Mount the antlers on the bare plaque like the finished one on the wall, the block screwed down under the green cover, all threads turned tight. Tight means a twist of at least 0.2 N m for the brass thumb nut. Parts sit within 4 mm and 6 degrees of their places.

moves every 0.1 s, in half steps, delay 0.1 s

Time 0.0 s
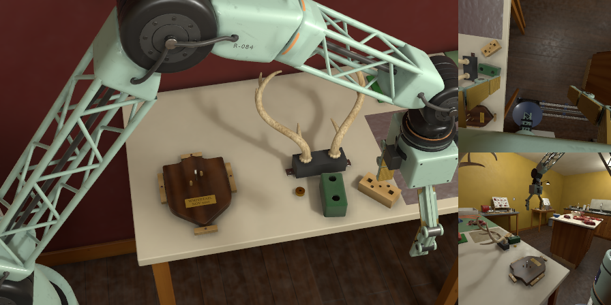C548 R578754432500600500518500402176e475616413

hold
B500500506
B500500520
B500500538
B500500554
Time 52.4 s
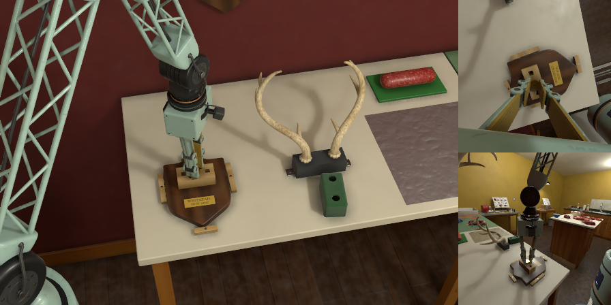C548 R468807511500600500457500410023e438615472

R500502500500584500500
R500502500500584500500
R500502500500584500500
R500502500500584500500
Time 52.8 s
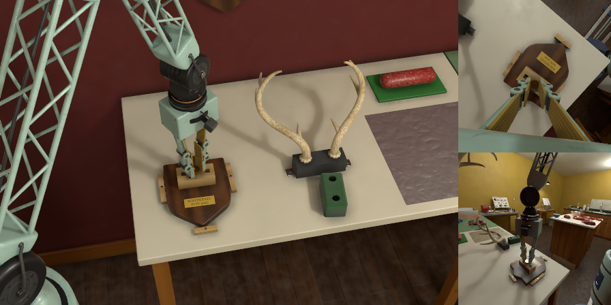C548 R468807511500600500414500450023e438615472

R500502500500586500500
R500502500500586500500
R498502499500586500500
R498502499500578500500
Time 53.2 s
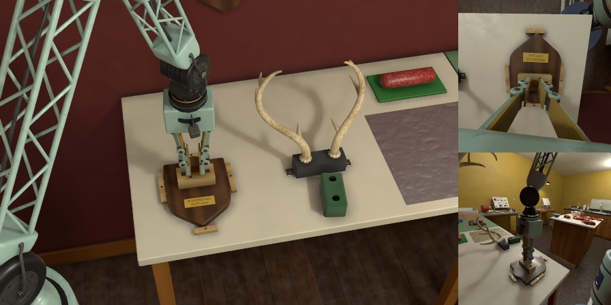C548 R468807511500600499400500509023e438615472

R498502499500548500500
R498502499500518500500
hold
hold
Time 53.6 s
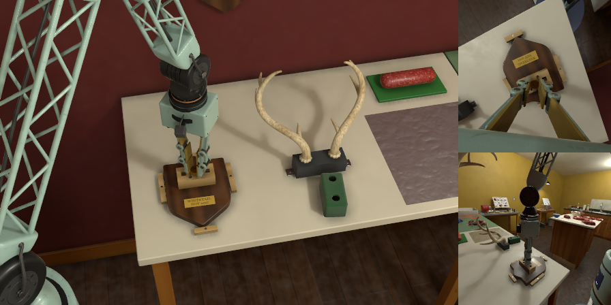C548 R468807511500600499408500538023e438615472

R498502499500496500511
R498502499500490500500
R498502499500460500500
R498502499500430500500
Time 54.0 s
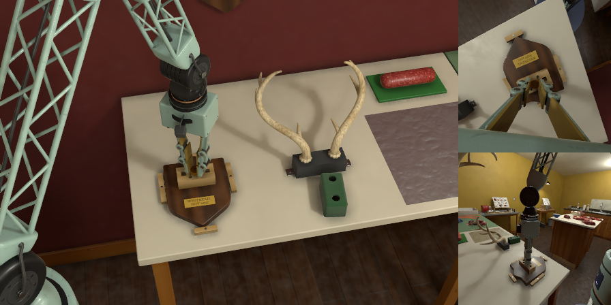C548 R468807511500600499406500534028e439616472

R500500500500414500500
R500498500500414500500
R502498501500414500500
R500500500500414500500
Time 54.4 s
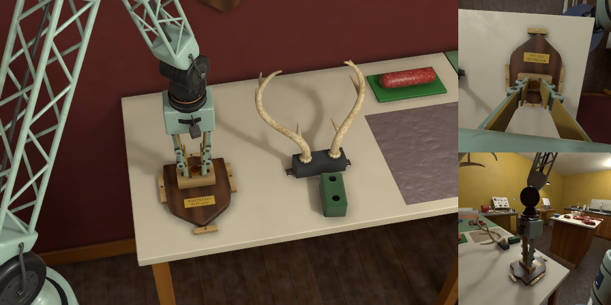C548 R468807511500600500403500474034e438615472

R500500500500414500500
R500500500500414500500
R500500500500416500500
R500500500500416500500
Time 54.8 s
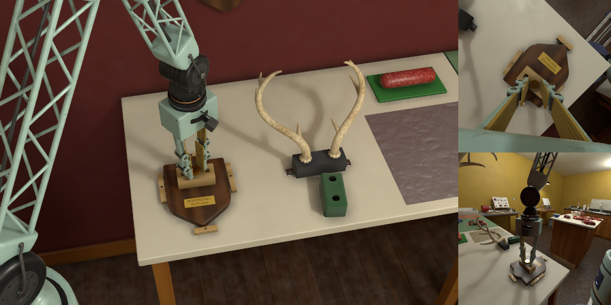C548 R468807511500600500437500423034e438615472

R500500500500416500500
R502500501500416500500
R502500501500418500500
R500500500500418500500
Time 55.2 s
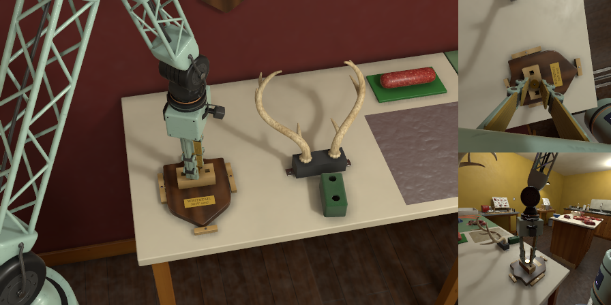C548 R468807511500600500492500400034e438615472

R498500499500418500500
R500500500500418500500
R500500500500416500500
R500500500500416500500
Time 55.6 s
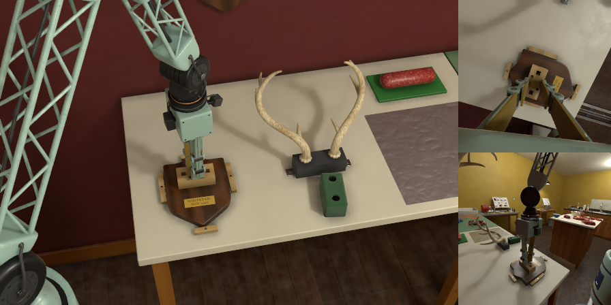C548 R468807511500600500549500413034e439615472

R500500500500418500500
R500500500500418500500
R500500500500416500500
R500500500501416498500
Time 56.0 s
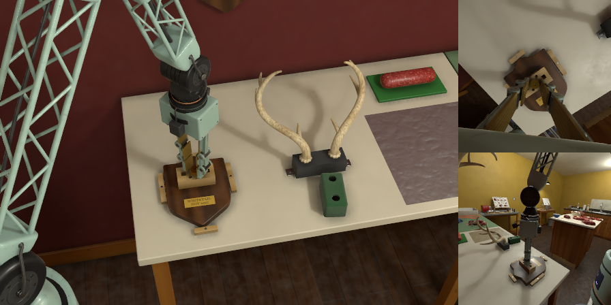C548 R468807511500600500590501457034e439615472

R500500500501418498500
R500500500498418499500
R502500501498418499500
R500500500500416500500
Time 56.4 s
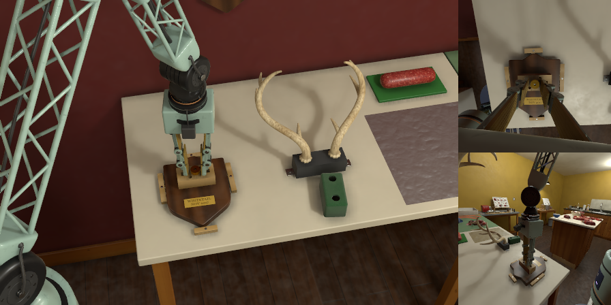C548 R468807511500600500599500515034e439615472

R498500499500416500500
R500500500500418500500
R500500500500416500500
R501500498500414500500
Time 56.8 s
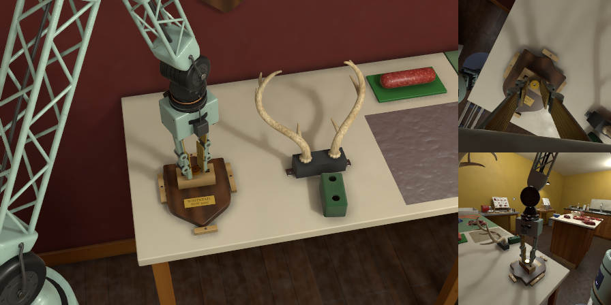C548 R468807511500600500573500568034e439615472

R500500500500414500500
R500500500500414500500
R500500500500414500500
R500500500500414500500
